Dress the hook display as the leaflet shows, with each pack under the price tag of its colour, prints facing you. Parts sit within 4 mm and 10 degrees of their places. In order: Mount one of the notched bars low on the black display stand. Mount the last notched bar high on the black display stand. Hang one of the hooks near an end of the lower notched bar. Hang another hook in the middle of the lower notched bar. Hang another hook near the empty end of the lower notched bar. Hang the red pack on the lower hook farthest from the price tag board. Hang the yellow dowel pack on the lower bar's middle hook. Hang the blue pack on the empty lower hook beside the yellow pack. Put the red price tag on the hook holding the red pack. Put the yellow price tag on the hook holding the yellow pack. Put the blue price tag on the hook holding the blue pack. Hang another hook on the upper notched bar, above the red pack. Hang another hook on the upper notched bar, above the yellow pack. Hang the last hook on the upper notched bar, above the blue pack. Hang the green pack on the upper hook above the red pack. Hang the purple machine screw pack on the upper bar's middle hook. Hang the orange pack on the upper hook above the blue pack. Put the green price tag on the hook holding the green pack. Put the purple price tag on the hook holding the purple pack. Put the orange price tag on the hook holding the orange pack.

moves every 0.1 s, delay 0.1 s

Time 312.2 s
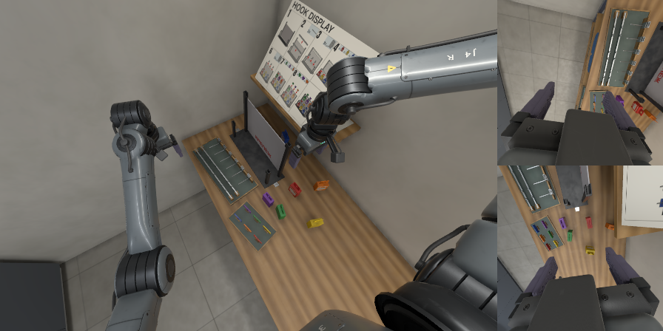C562 R546634330500600500587500550094e607528306 L428644334500600500586500550094e447615250 E470562

hold
L499501499
L495507497500498499500
L488517493501494497500
L479528487502490495500
L471538478502487493500
L463548470502483493500
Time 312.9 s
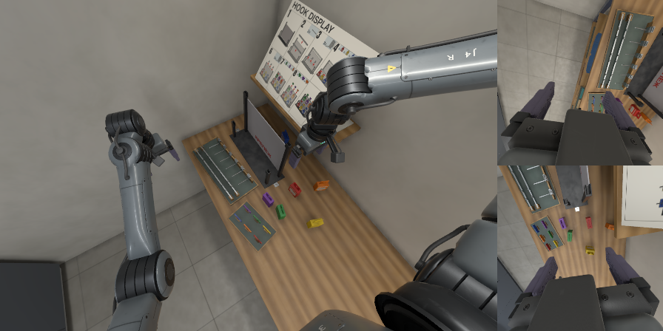C562 R546634330500600500587500550094e607528306 L420655328507600503579493562094e445622244 E470562

L455557460501478493500
L448563447501475494500
L442566433501473496500
L438567418499470498500
L436563404498469501500
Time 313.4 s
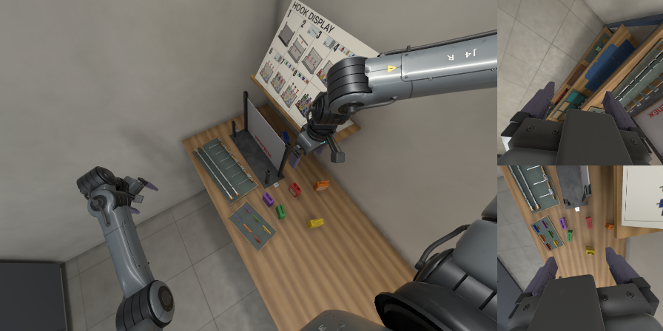C562 R546634330500600500587500550094e607528305 L391689296514599510540486591094e442639222 E470562

L436557392497469504500
L439548383495470507500
L443536378494471509500e501518439
L448522379494474511500
L455511383493478512500
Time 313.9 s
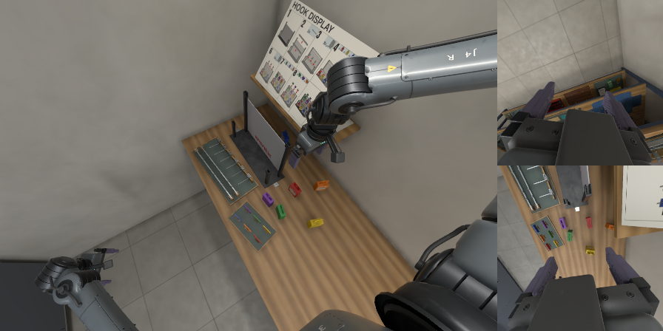C562 R546634330500600500587500550094e607528306 L361712240499600506491494599094e442651192 E470562

L464502396493481512500
L472495413494485511500
L478492431495488509500
L485492452496492506500
L492494474497496503500
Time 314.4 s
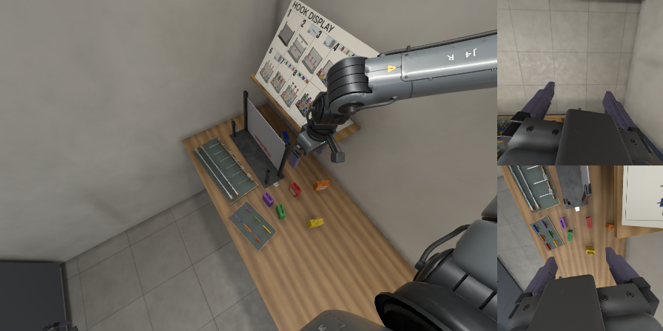C562 R546634330500600500587500550094e607528306 L343710189479597492461500592094e443651174 E470562

L497498491
L500500499500500501500
hold
hold
hold
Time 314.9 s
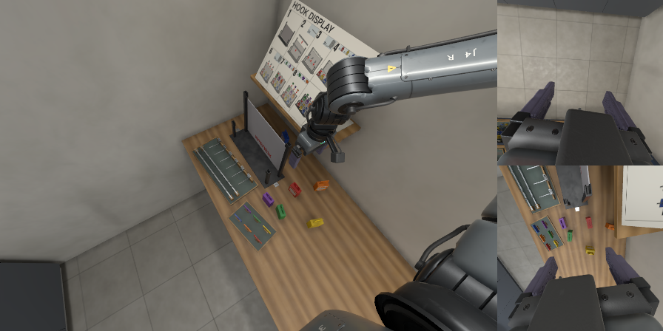C562 R546634330500600500587500550094e607528306 L343710186477597491460500592094e443651172 E470562

hold
R500498500 L500498500
R500492500e500492500 L500492500e498491497
R500483500e500483500 L500484500e498482497
R500477500e500478500 L499477500e499478499
R500474500e501477498 L500474501e500479501
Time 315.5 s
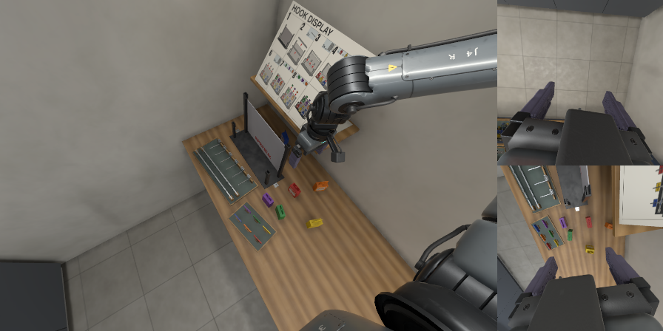C562 R546631326500600500586500550094e607524301 L342707181478597490460500592094e443648167 E470562

R500476500e500478499 L500476501e500480501
R500479501e500479500 L500479500e499480500
R500481500e500480500 L500481500e499480500
R500483500e499481501 L500483500e499480500
R500489500e499485503 L500489500e499482500
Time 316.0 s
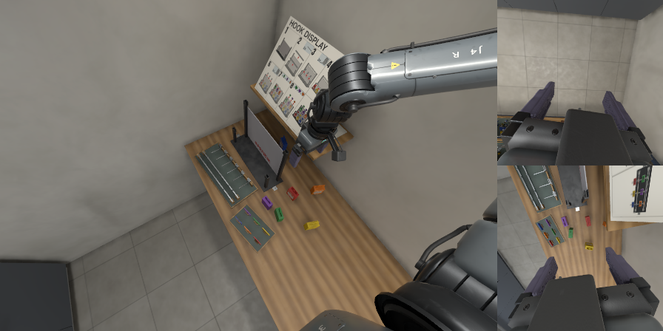C562 R547629325500600500586500551094e608523300 L344705179478597490460500591094e445647165 E470562

Le499491500
hold
hold
hold
hold
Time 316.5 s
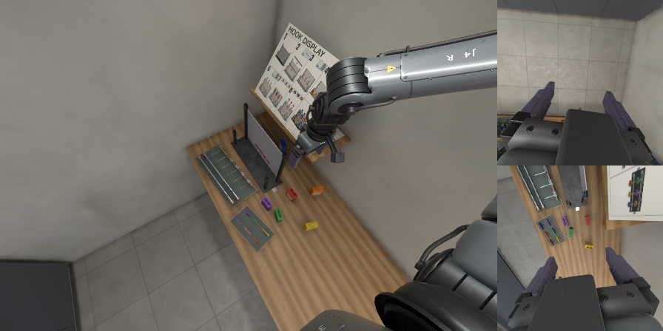C562 R546633326500600500587500549094e607527300 L341709183477597491461500592094e442650168 E470562

B500500499
B500500494
B500500486
B499500478
B499501470
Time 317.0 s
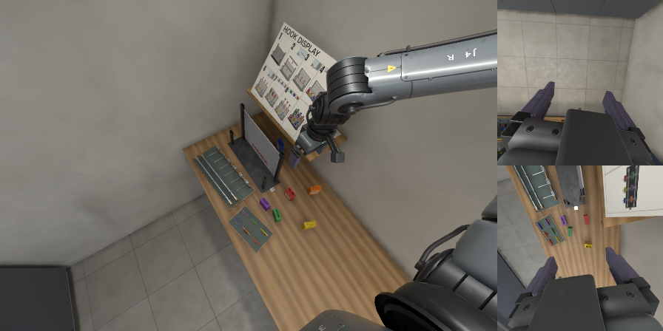C562 R547632326500600500587500549094e607526300 L341708185477597491462500592094e442650169 E470562

B499501463
B499501456
B499501449
B499501444
B499501439
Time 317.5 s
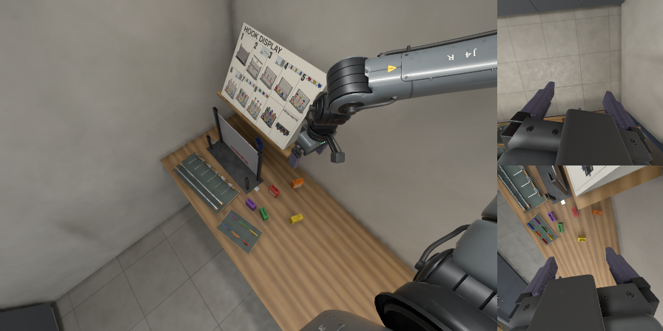C562 R550633326500600500589500546094e610528298 L340709191477597492465500593094e440651171 E470562

B499501433
B499501428
B498501425
B498501422
B498501420
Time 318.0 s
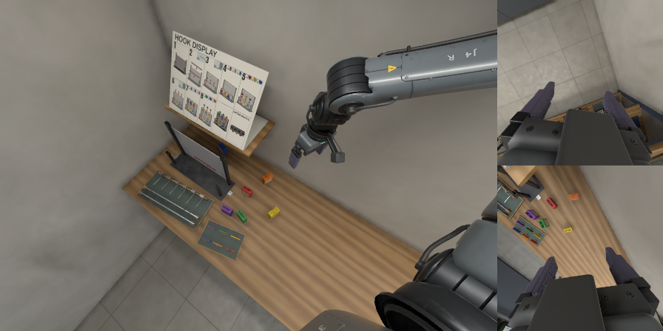C561 R553633327500600500589500545094e612527298 L341709195477597492466500594094e440650174 E470562

B499501418
B499501418
B498502418
B498502418
B498501420
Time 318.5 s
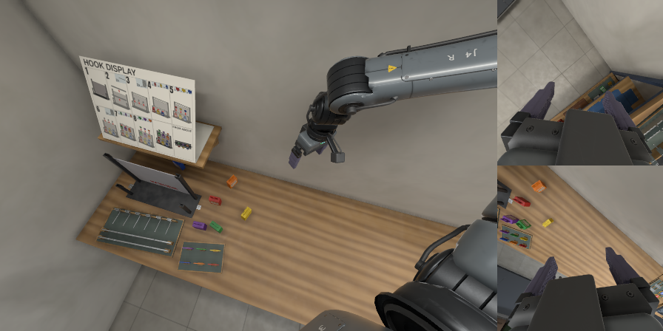C562 R559635323500600500591500542094e614530296 L343711197477597492468500595094e443653171 E470562

L500499501500500500500 B499501422
B499501425
B499501429
B498501433
B498501437
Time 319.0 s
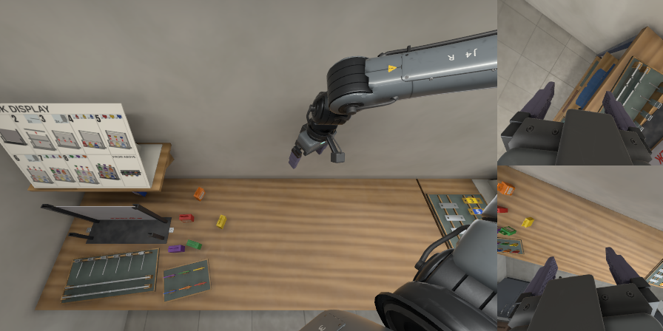C562 R552631324500600500589500545094e612525296 L340707192477597492466500594094e440648171 E470562

B499501443
B499501450
L500500500 B499501456
B499501462
B500500470
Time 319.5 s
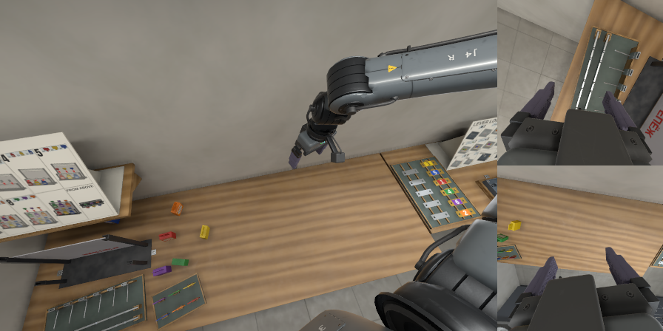C562 R548634326500600500587500549094e608529300 L342710185478597491462500592094e442652169 E470562

B500500478
B500500485
B499500493
hold
hold
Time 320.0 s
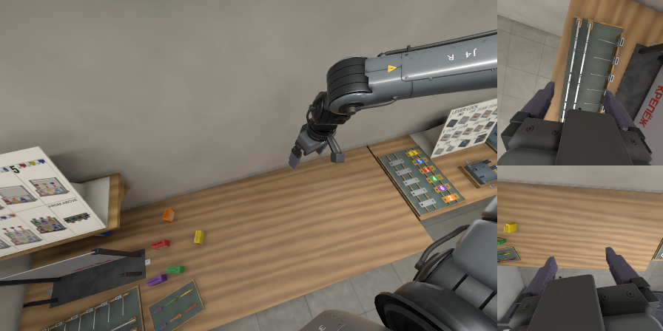C562 R549632328500600500586500551094e609526304 L347708181478597490459500591094e448649167 E470562

hold
hold
hold
E504500
E524500
E555500
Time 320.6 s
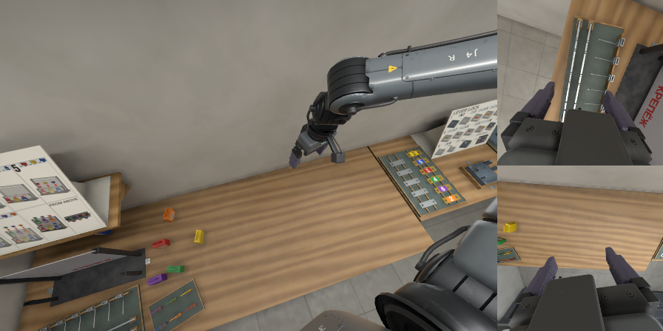C562 R549632328500600500586500551094e610526303 L347708181478597490459500591094e447649168 E471562

E586500
E605500
E604500
E583500
hold
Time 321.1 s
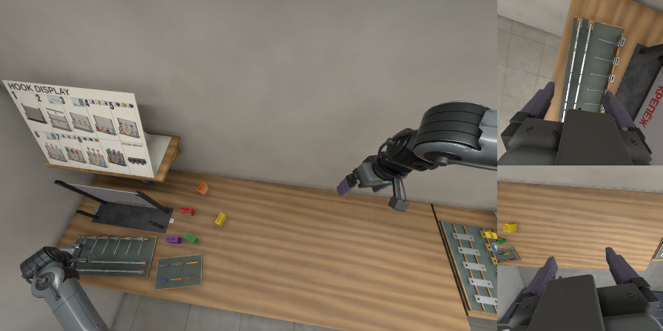C562 R578634302500600500599500510094e623528255 L334710254476597500501500600094e419652199 E499562

hold
hold
hold
hold
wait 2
L500510500499501498460
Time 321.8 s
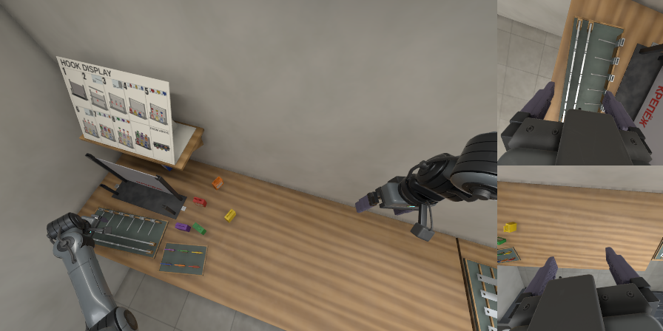C562 R591633286500600500600500493094e627527232 L341709282476597505519500598094e416651213 E504562

L501522501499501497460
L501536502499501496460
L500547502499501495460
L500548502499500495460
L500544502500500495462
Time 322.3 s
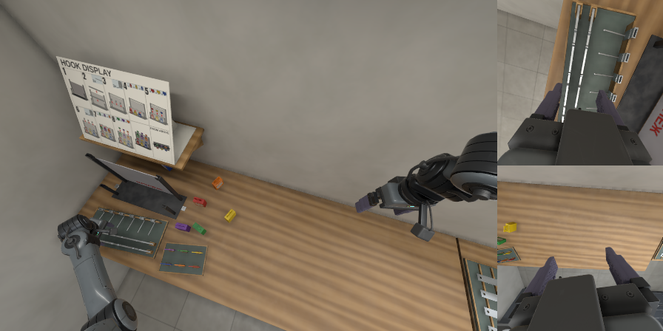C562 R591633286500600500600500493094e627527232 L341727283484599503521501598052e412649221 E504562

L501533501500500497500
L500519500500500498500
L500510499
L500504500
hold
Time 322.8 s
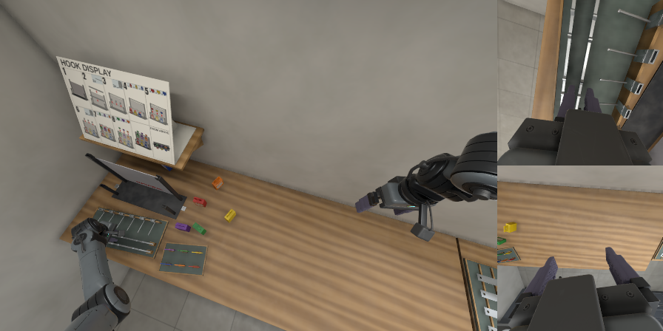C562 R591633286500600500600500493094e627527232 L341740283488599503521500598022e409647226 E504562

hold
hold
hold
hold
L500506500
L500513501
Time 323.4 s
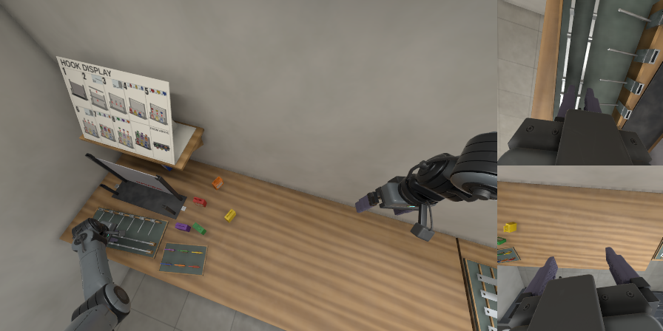C562 R591633286500600500600500493094e627527232 L342741283488599503520500598022e408647227 E504562

L499515501
L500513500
L500507500
L500502500
hold
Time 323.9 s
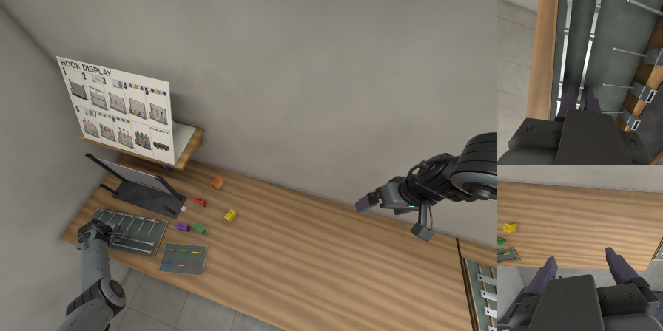C562 R591633286500600500600500493094e627527232 L341746283488599503520500598022e406645230 E504562

L500500499500500500478
hold
hold
hold
hold
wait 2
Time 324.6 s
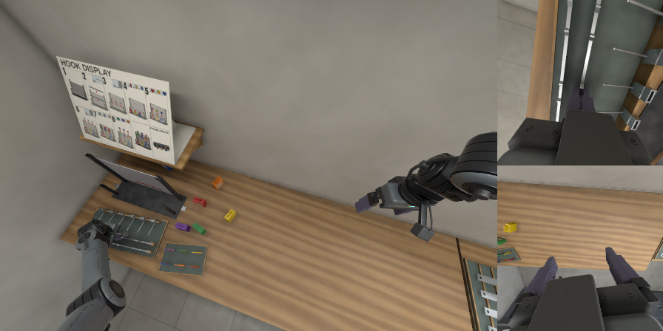C562 R591633286500600500600500493094e627527232 L341746283488599503520500598006e406645230 E504562

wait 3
L500494500
L500486500
L500479500
L500475502
L505472514499501500500
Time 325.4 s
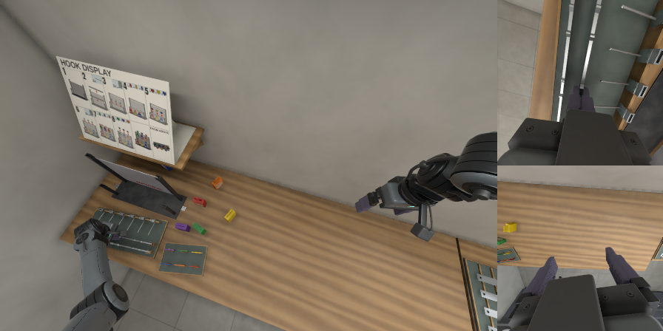C562 R591633286500600500600500493094e627527232 L342739283488599503520500598006e410647226 E504562

L510470529499502499500
L516470541499503499500
L518471546499504499500
L520472549499504499500
L519472550500503500500
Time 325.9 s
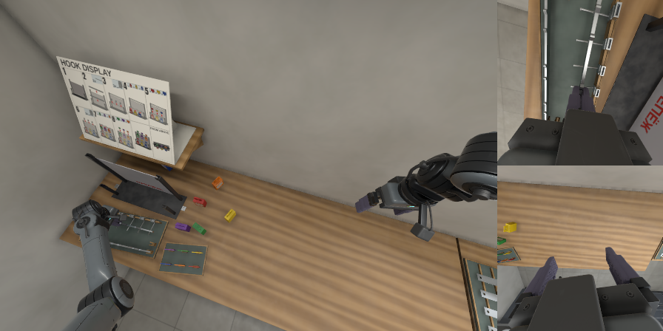C562 R591633286500600500600500493094e627527232 L350722304490599501526502596006e410645235 E504562

L519474548501503500500
L518478545501503501500
L514485535501503501500
L509492523502502501500
L504497511
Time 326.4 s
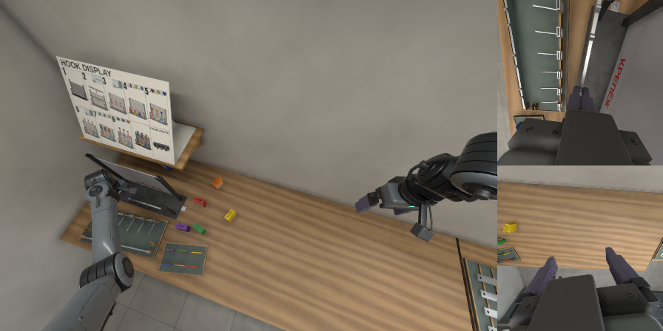C562 R591633286500600500600500493094e627527232 L358713324489599503531501595006e410640246 E504562

L502500505
hold
hold
hold
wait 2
L500500500
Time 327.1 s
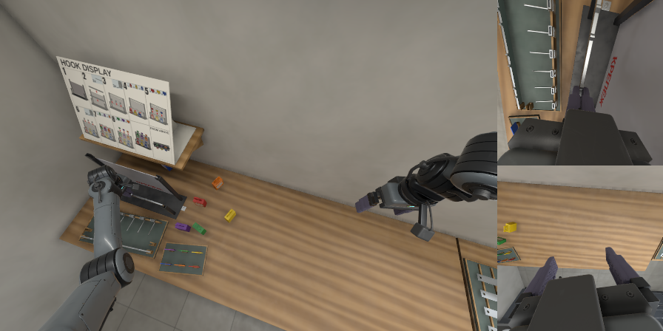C562 R591633286500600500600500493094e627527232 L359713326488599504531500595006e410640247 E504562

L499502500500501501500
L499504500500501502500
L499505500501500502500
L500504500
L502503500
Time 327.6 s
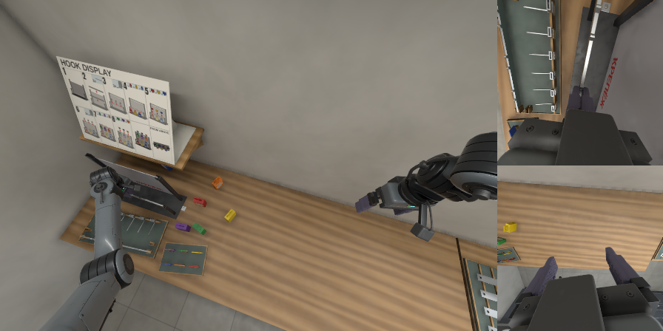C562 R591633286500600500600500493094e627527232 L359715326486599505531500595006e410640247 E504562

L502501500500501501500
L503501499
L502501499
L502503499499500499500
L501504499499501498500
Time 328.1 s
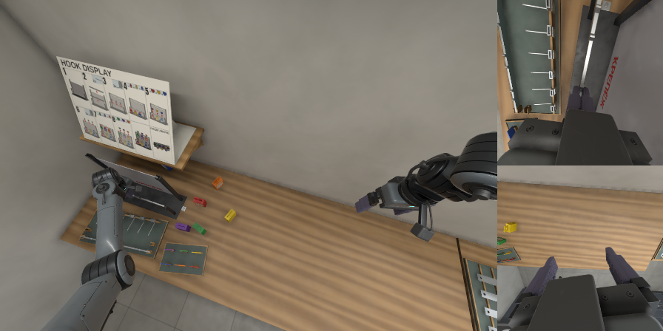C562 R591633286500600500600500493094e627527232 L360716326487599504531500595006e411640247 E504562

L501504500499501498500
L501505500
L500506500
L500505500
L500505501
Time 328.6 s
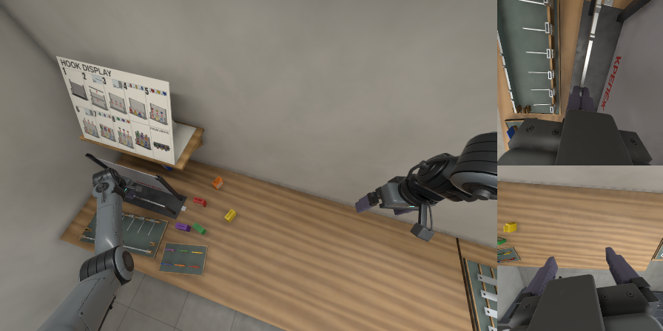C562 R591633286500600500600500493094e627527232 L360718326488599504531500595006e410639249 E504562

L500505501
L500504501
L500503501
L500501500500501499500
hold
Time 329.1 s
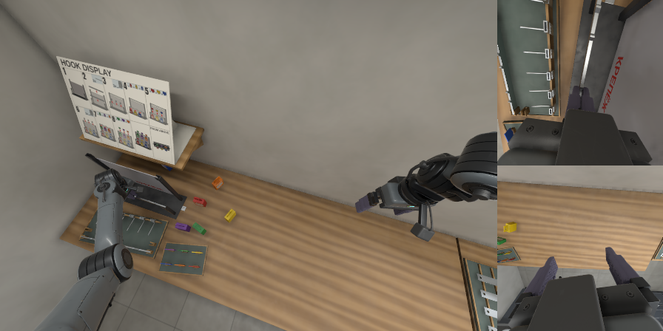C562 R591633286500600500600500493094e627527232 L359720326488599504531500595006e409638250 E504562

hold
hold
L500499501
hold
L500500501500500500516
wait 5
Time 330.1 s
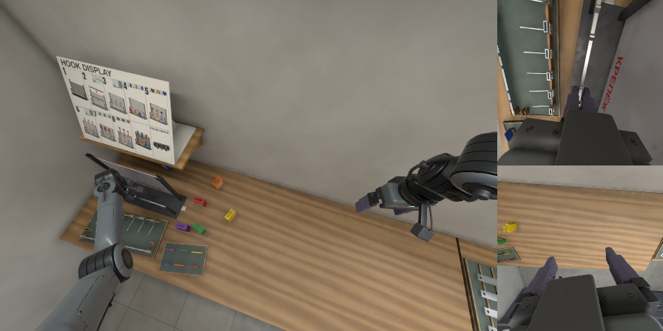C562 R591633286500600500600500493094e627527232 L359720327488599504531500595022e409638250 E504562

hold
hold
L500488499
L499478498
L494482488500500499500
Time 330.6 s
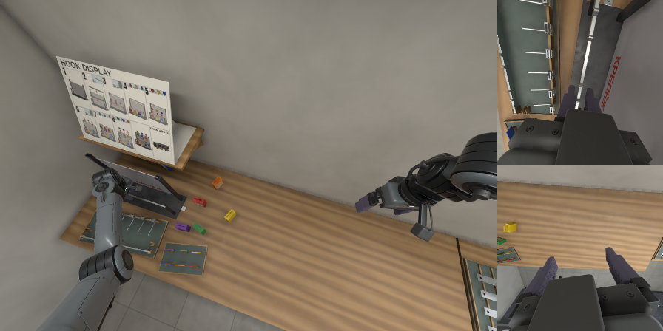C562 R591633286500600500600500493094e627527232 L359715326488599504531500595022e410639248 E504562

L489493477499500498500
L484507463499500497500
L481517454499499497500
L480524449499498497500
L480526449500498497500
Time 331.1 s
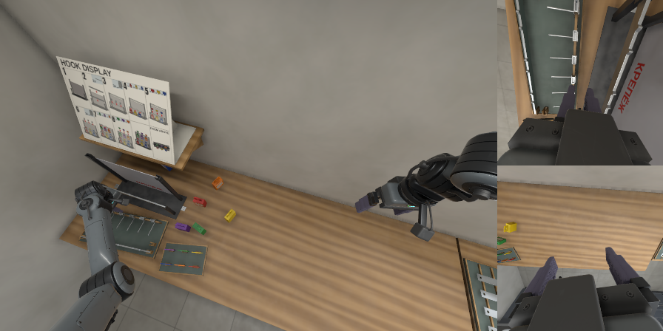C562 R591633286500600500600500493094e627527232 L349721303494600502530500595022e410644236 E504562

L481527450500497498500
L482528451499496498500e494504480
L484529453498496497500
L484527457499495497500
L490522469500496498500
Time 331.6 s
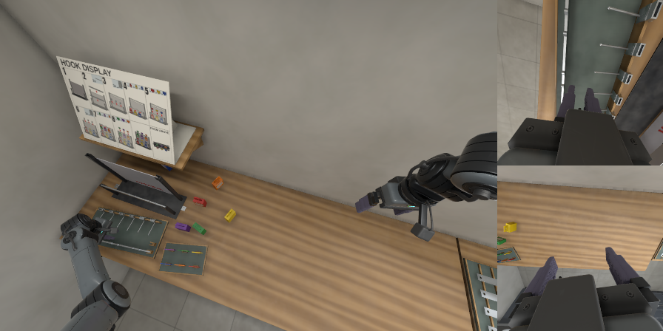C562 R591633286500600500600500493094e627527232 L340736278499600501522499598022e407646227 E504562

L495516481499497498500
L498510491
L498504498
hold
L501500500
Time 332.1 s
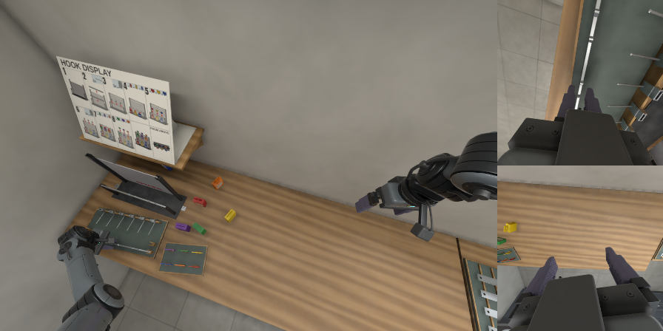C562 R591633286500600500600500493094e627527232 L339740274500600500520500598022e405645227 E504562

hold
hold
hold
L501506500
L502512500
L501514501
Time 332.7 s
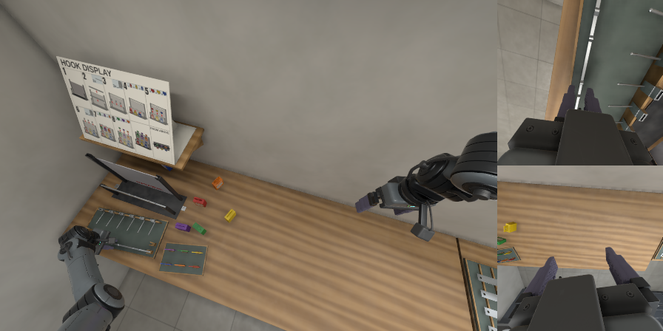C562 R591633286500600500600500493094e627527232 L340742274500600500521500598022e404645228 E504562

L500513501
L499507500
hold
hold
L500501500500500500478
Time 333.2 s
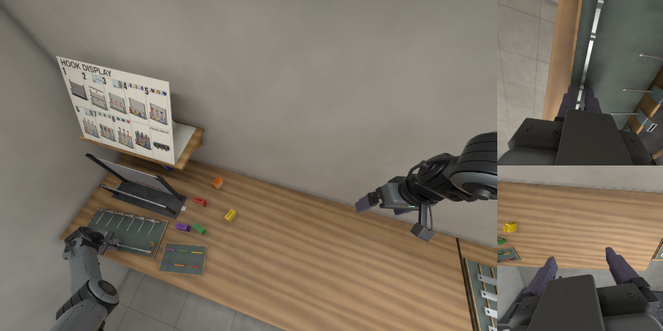C562 R591633286500600500600500493094e627527232 L340746274500600500521500598022e402643229 E504562

hold
L500500500
hold
hold
hold
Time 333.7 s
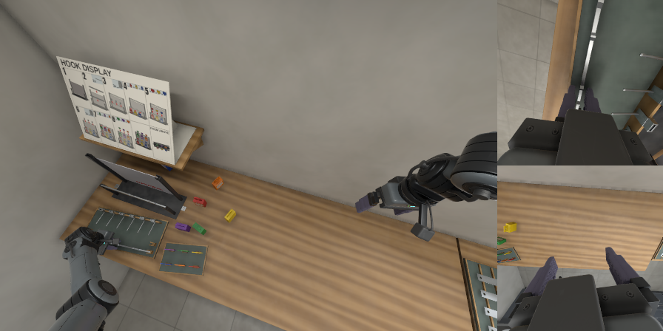C562 R591633286500600500600500493094e627527232 L340746274500600500521500598007e402643229 E504562

hold
hold
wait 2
L500493500
L500485500
L500479500
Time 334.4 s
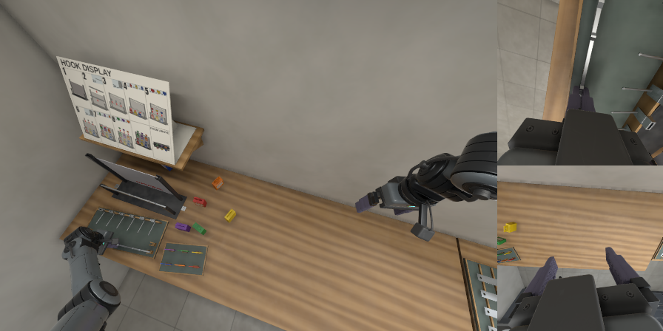C562 R591633286500600500600500493094e627527232 L340743274500600500520500598006e404645228 E504562

L500475502
L502470511500501500500
L505466522500503500500
L508461532499504499500
L509459536499503499500
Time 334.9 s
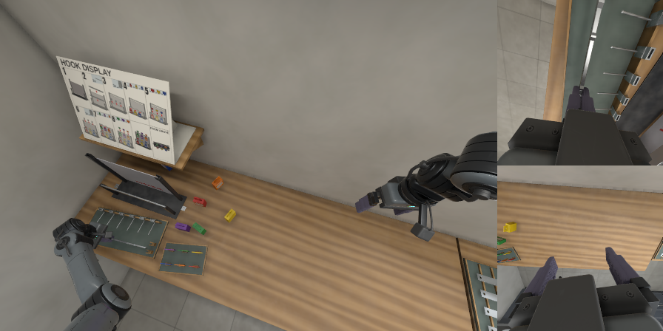C562 R591633286500600500600500493094e627527232 L342726283501600499524501597006e409647228 E504562

L510458539500503499500
L512460539500503499500
L513460540499502500500
L513460540499502500500
L513461540
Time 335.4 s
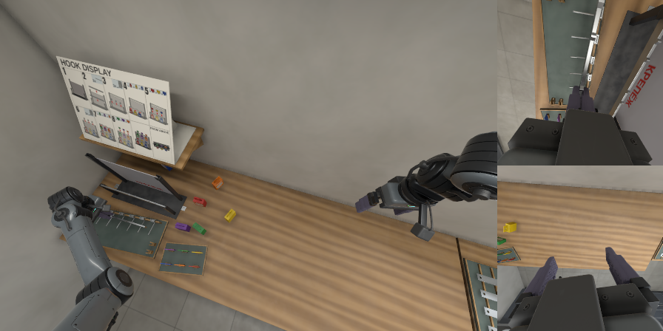C562 R591633286500600500600500493094e627527232 L349704304501600498529502596006e409643238 E504562

L514462540500502499500
L514462540
L515462541501501500500
L516463542
L517465542501501501500
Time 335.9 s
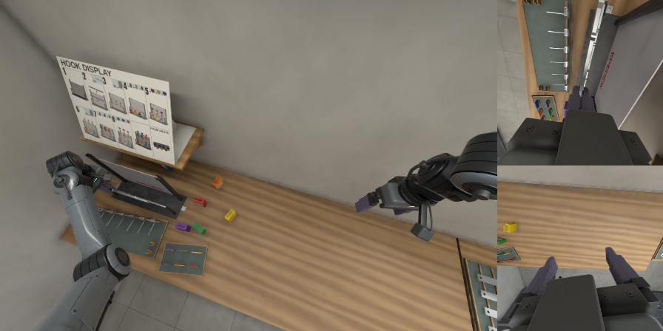C562 R591633286500600500600500493094e627527232 L358681329501600499531501595006e407635253 E504562

L517467541
L517472538
L513482529501500500500
L509491519
L505499509
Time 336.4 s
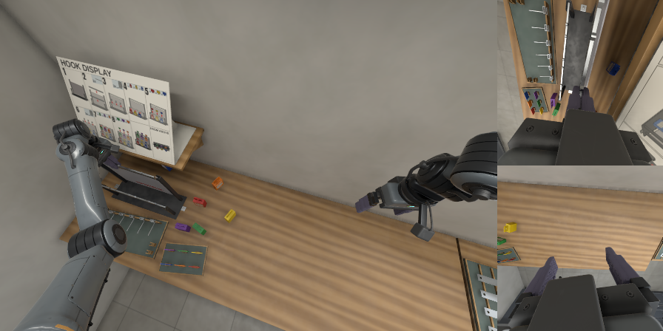C562 R591633286500600500600500493094e627527232 L365671344500600500531500595006e407626264 E504562

L502501505
hold
hold
hold
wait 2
L500500500500500501500
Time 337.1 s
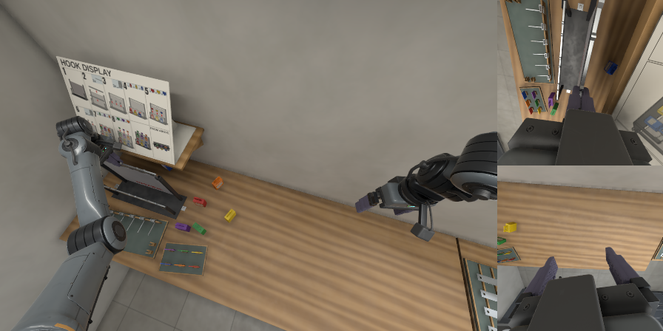C562 R591633286500600500600500493094e627527232 L366672345501600500531500595006e407625265 E504562

L499502500501500502500
L498504501501500503500
L499505500
L500504500
L502503500
